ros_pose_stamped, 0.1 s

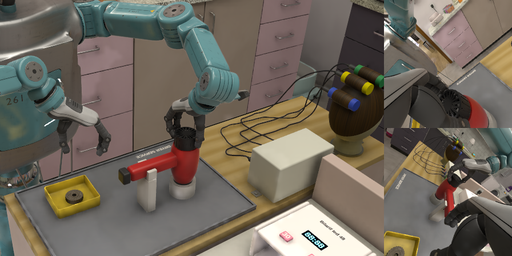R 406 -24 191, 0 0 -100, 64 77 0, 59, tips 15 10 124, 21 84 126, 4 84 125. L 524 196 183, 0 1 -100, 100 -10 0, 54, tips 23 -11 125, 20 -82 126, 2 -78 125. Base. Camera 1184 -571 855, -54 65 -54, 74 67 7
right_pose: {position: {x: 0.4060, y: -0.0239, z: 0.1909}, orientation: {x: 0.341, y: 0.940, z: 0.000, w: 0.001}}
right_gripper: {position: 0.0589}
right_thumb: {thumb_x: 0.0154, thumb_y: 0.0100, thumb_z: 0.1242}
right_index: {index_x: 0.0213, index_y: 0.0841, index_z: 0.1256}
right_middle: {middle_x: 0.0042, middle_y: 0.0838, middle_z: 0.1253}
left_pose: {position: {x: 0.5238, y: 0.1958, z: 0.1834}, orientation: {x: -0.741, y: -0.672, z: -0.002, w: 0.002}}
left_gripper: {position: 0.0542}
left_thumb: {thumb_x: 0.0227, thumb_y: -0.0105, thumb_z: 0.1247}
left_index: {index_x: 0.0196, index_y: -0.0816, index_z: 0.1255}
left_middle: {middle_x: 0.0024, middle_y: -0.0779, middle_z: 0.1252}
base: {forward: 0.0000, left: 0.0000, turn_left: 0.000}

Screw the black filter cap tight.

right_pose: {position: {x: 0.4060, y: -0.0240, z: 0.1911}, orientation: {x: 0.341, y: 0.940, z: 0.000, w: 0.001}}
right_gripper: {position: 0.0590}
right_thumb: {thumb_x: 0.0155, thumb_y: 0.0095, thumb_z: 0.1241}
right_index: {index_x: 0.0212, index_y: 0.0844, index_z: 0.1256}
right_middle: {middle_x: 0.0042, middle_y: 0.0839, middle_z: 0.1253}
left_pose: {position: {x: 0.5238, y: 0.1958, z: 0.1914}, orientation: {x: -0.729, y: -0.685, z: -0.002, w: 0.002}}
left_gripper: {position: 0.0737}
left_thumb: {thumb_x: 0.0177, thumb_y: -0.0005, thumb_z: 0.1247}
left_index: {index_x: 0.0205, index_y: -0.0945, index_z: 0.1255}
left_middle: {middle_x: 0.0034, middle_y: -0.0939, middle_z: 0.1252}
base: {forward: 0.0000, left: -0.0001, turn_left: 0.000}
